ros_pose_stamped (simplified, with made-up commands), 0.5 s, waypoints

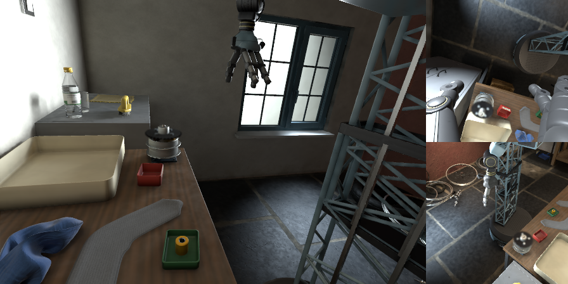R 57 -558 331, 0 0 -100, -6 100 0, 140, tips 0 -83 176, 30 122 159, 0 80 179, -30 122 159. Base. Camera 589 202 400, -46 -82 -35, -88 46 8
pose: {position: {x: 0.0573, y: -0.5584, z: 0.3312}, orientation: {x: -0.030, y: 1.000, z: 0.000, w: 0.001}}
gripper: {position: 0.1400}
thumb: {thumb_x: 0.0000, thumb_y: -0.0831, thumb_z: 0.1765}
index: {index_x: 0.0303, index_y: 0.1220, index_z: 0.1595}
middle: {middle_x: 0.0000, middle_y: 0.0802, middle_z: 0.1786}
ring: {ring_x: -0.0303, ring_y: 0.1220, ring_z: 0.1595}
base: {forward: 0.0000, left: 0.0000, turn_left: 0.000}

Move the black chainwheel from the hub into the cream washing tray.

pose: {position: {x: 0.1895, y: -0.5844, z: 0.2964}, orientation: {x: -0.227, y: 0.974, z: 0.003, w: 0.000}}
gripper: {position: 0.1071}
thumb: {thumb_x: 0.0000, thumb_y: -0.0687, thumb_z: 0.1760}
index: {index_x: 0.0303, index_y: 0.1246, index_z: 0.1567}
middle: {middle_x: 0.0000, middle_y: 0.0596, middle_z: 0.1779}
ring: {ring_x: -0.0303, ring_y: 0.1246, ring_z: 0.1567}
base: {forward: 0.0001, left: 0.0000, turn_left: 0.000}
